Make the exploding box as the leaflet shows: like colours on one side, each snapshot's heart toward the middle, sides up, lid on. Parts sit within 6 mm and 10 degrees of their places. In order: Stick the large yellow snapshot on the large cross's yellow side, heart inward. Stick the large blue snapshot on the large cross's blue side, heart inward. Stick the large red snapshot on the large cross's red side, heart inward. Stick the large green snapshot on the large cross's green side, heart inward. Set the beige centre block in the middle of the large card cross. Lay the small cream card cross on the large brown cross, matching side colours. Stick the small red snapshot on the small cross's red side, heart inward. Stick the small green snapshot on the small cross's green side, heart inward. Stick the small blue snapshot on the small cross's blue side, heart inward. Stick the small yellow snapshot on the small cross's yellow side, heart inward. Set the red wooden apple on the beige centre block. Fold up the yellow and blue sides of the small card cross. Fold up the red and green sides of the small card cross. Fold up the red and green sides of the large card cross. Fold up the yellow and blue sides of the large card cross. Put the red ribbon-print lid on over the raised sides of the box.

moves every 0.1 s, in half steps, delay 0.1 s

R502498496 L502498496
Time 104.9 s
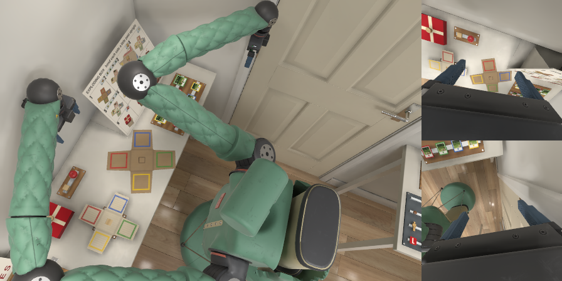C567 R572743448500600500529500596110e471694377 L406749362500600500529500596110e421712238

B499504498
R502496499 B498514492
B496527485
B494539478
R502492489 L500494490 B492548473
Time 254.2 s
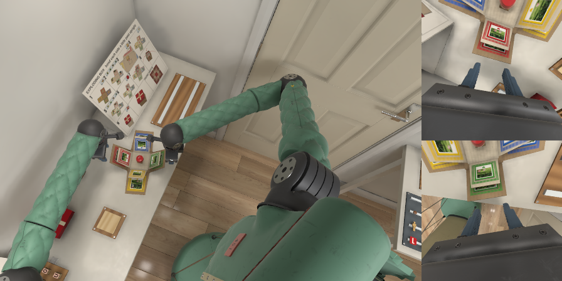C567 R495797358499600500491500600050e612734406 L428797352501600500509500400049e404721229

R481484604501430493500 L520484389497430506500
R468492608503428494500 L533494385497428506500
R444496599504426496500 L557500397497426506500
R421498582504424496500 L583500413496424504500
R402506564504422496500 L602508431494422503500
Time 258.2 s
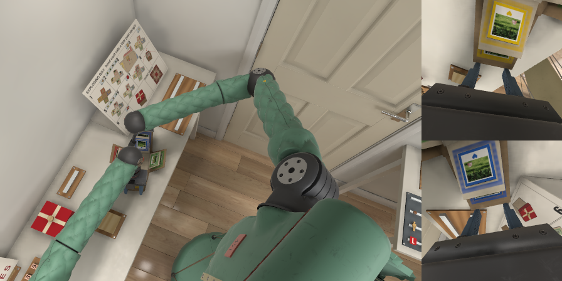C567 R463809393502594535400500506050e580736409 L458810318498594465600500494049e411740222

R502508516482500502500 L501506479518500498500e485492461
R502516516482500502500 L501516476518500498500
R502524507483500500500 L502526483517500500500
R501528501486500500500 L501530496516500501500
R501528499490500502500 L499528501511500500500
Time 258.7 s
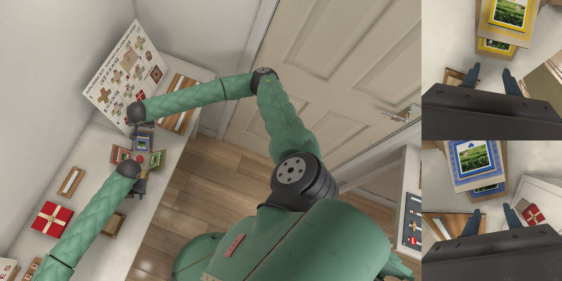C567 R463814396501598520400500506050e584735410 L458814314498598480600500493049e408739212

R501522496494500500500 L500524503507500498500
R500512494 L501514501
R500506492 L501506501
R501500487 L502500507
R501500484 L503500511
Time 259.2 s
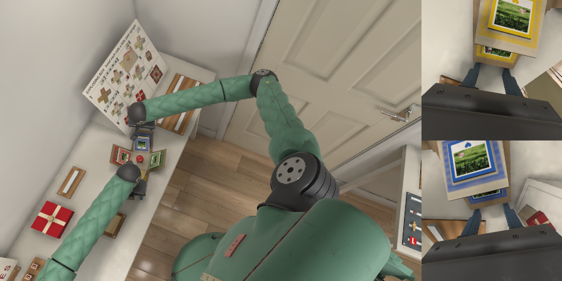C567 R463819395501599516400500506050e584737409 L458819316499599484600500494049e409742210

R500500489
R498498490 L500498506
R500494489497500500500 L500494506
R500488489 L500488506
R500482489494500500500 L502482507506500500500
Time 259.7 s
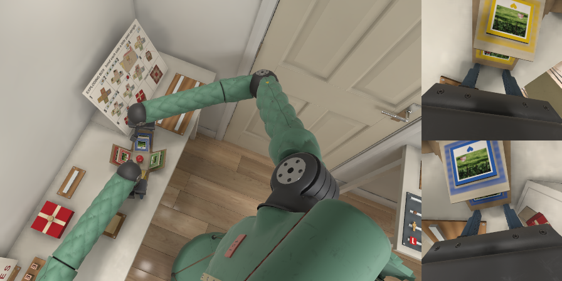C567 R463819395501599517400500506050e584737409 L458819316499599483600500494049e409742211

R500478486492500500500 L503476506511500500500
R501478484489500500500 L503476506511500500500
R500480483489500500500 L502478507511500500500
R501488487
L500494506
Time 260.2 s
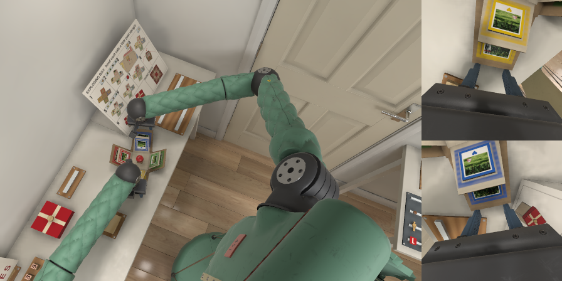C567 R463814394501599511400500506050e585735410 L458814317499599489600500494049e408741209

R501500490497500500500
hold
L502496504
R501494487494500500500 L502490507506502500500
R501486484492500500500 L500484508510502498500
R501478482489500500500 L502478513514500500500
R501474479486500500500 L503474514514500500500
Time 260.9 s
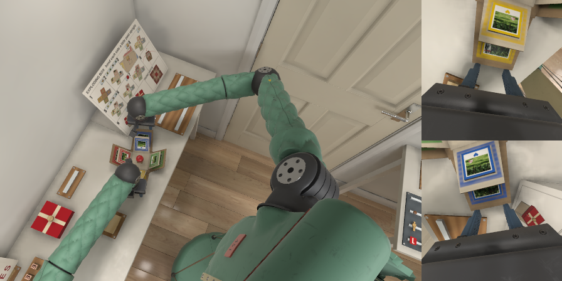C567 R463813393501600508400500506050e585735410 L458813317499600492600500493049e408740208

R501472476489500500500 L502468518513500498500e494490503
R501470473492500500500 L502468521508500500500
R501468467493500502500e489496503 L502468527508500500500
R499470463492500500500 L503468531508500500500
R499472460492500500500 L504470534511500500500
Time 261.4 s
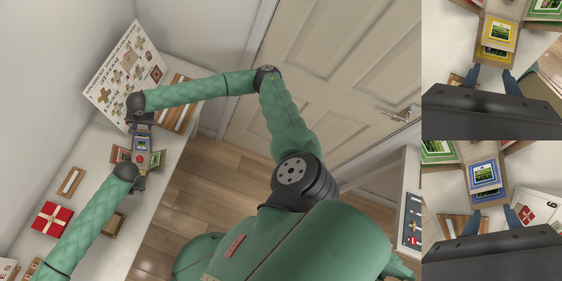C567 R463805389500600500400500506050e586732411 L458805322500600500600500494049e406738208

R499474460490500502500 L502474535511500500500
R501476456489500500500 L502478535511500500500
R499482455489500500500 L502482538511500500500
R499488452484500502500 L502488541517502500500
R500492453480500500500 L504494542520500500500
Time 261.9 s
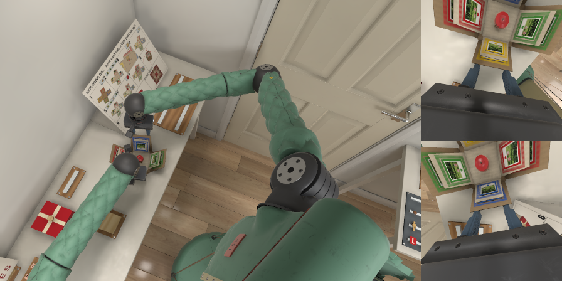C567 R462799378500600491400500506050e585733411 L459799332500600509600500494049e407737212

R499496458480500500500 L502498538520500500500
R499498460480500500500 L502498535521500498500e509510503
R501500462480500500500 L502500532521500498500
R501502465482500502500 L502502530520500500500
R499506469484500502500 L503506525517500500500
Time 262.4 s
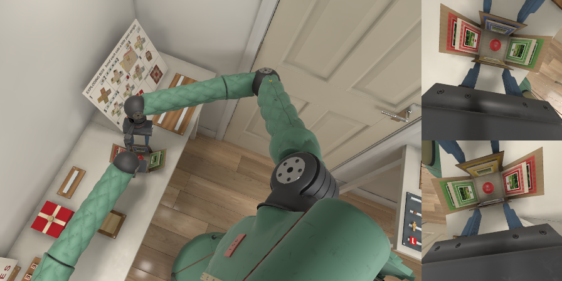C567 R461799366498596471400500506050e585737409 L460799344502596529600500493049e409741212

R499506475486500500500 L502504521514500500500
R501502482492500500500 L502502513508500500500
R501500490497500500500 L500502506504500501500
hold
R501496501 L501496493500500500500
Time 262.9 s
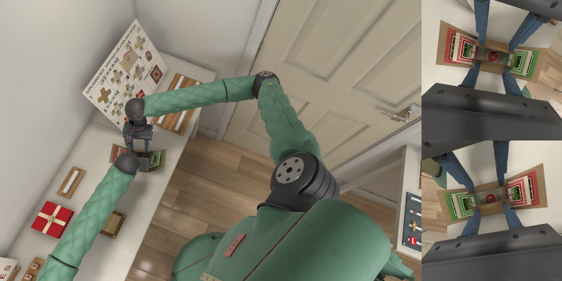C567 R461801362498593463400500506050e586738408 L460801349502593537600500493049e411744212

R500492511506500500500 L501492484494500500500
R500488523514500500500 L501490473486500500500
R502488535523500500500 L501488459479500502500
R504490548528500499500 L499490446473500502500
R504498556531500499500 L497498436469500501500
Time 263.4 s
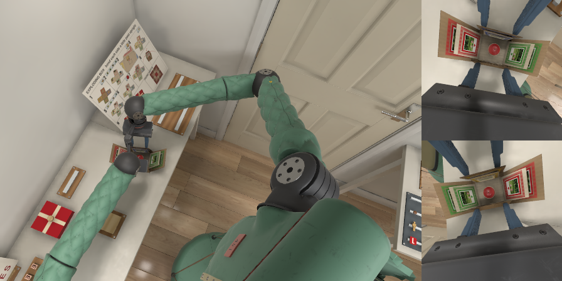C567 R461799367498596472400500506050e585736409 L460799343501596528600500493049e409741212

R503506566532500498500 L497506431467500499500e487478507
R504518565527500498500 L499520429475500501500
R503524558517500500500 L499526435482500502500
R502516549511500500500 L499516446489500500500
R501500534 L499500460494500500500
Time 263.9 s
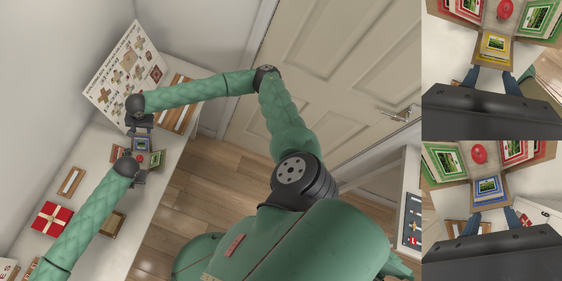C567 R462804386500600496400500506050e586732411 L458804325500600504600500494049e406738208

R502494516
L501496493
R501496499
hold
R503496500499502501500 L498496496
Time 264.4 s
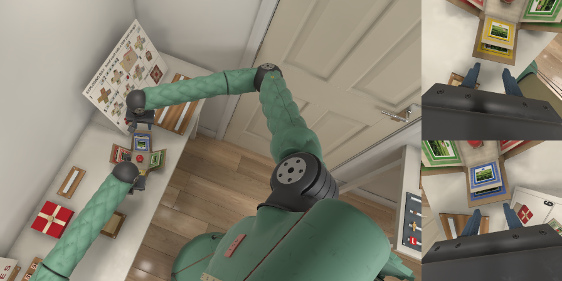C567 R463804389500600498400500506050e586731412 L458803321500600502600500494049e405737206

R519498510489512503500 L487486490500498500500
R539500520479524505500 L469478484500494500500
R564502526462542508500 L441478472500488500500
R575504520449552512540e601462505 L419486461500482500500
R569504500447550521540e605452503 L407492458500480500500
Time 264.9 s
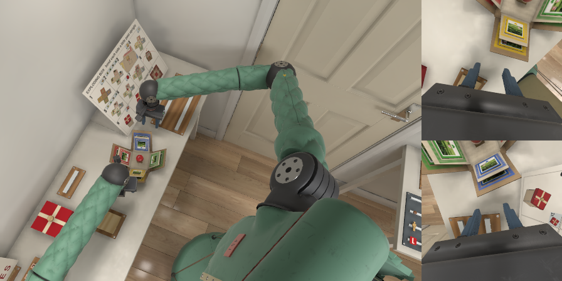C567 R475805394489596473406499534050e605725413 L446800316500600502600500502049e402734197

R552502475448546528540e593462495 L410498458500482500495
R537502461454540531534e578470491 L416498461500484500500
R530502454458534529500e562478490 L423498465500486500500
R529502450460532528500 L424498466499488501500
R526502456467528523500 L419498463499486501500
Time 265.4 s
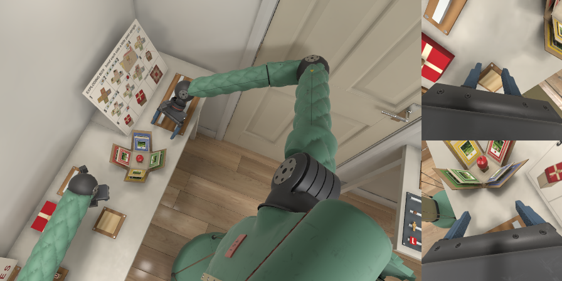C567 R485806384451570448426498567100e627714410 L422800307500600501599500517044e399729183

R522500466474522519500 L406496459500482500500e492480465
R514498477482514513500 L396498453500482500500e492476462
L396498453500482500500
L396498453500482500500
L401498455499482501500
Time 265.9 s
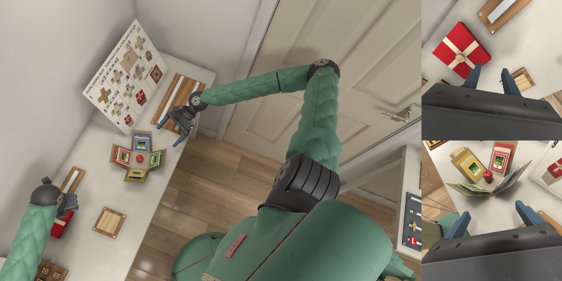C567 R488806379439557446434500575100e633715407 L398800297500600501595500532044e398725173

L424496466499486501500
L447496474500490500500
L473498485
hold
R503496497
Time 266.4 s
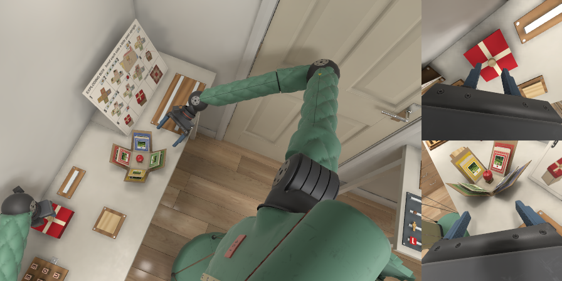C567 R488806380439557446434500575100e633715407 L382800291500600500592500540044e398722167

hold
hold
L501514499
L501536499e502514521
L501548499
L499548499
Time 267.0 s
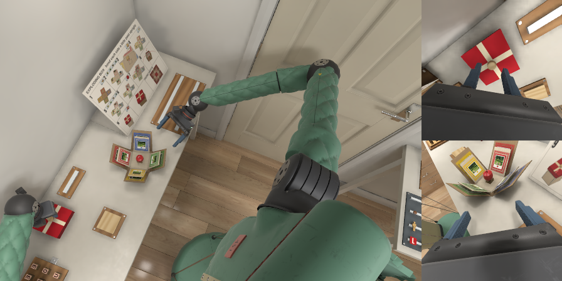C567 R488806379439557446434500575100e633715407 L382805291500600500592500540044e398724168

L500536497
L503516497500500500500
L501504496
L500500497
L500498497500500500469
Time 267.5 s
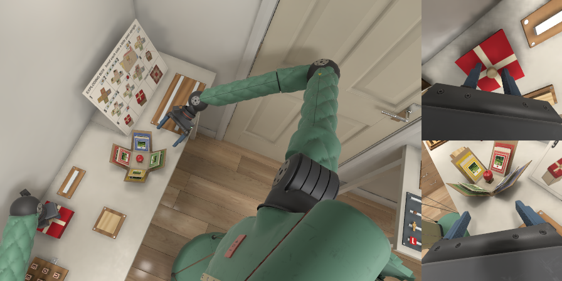C567 R488806379439557446434500575100e633715407 L382812291500600500592500540044e399727169

hold
hold
hold
hold
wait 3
L501478499
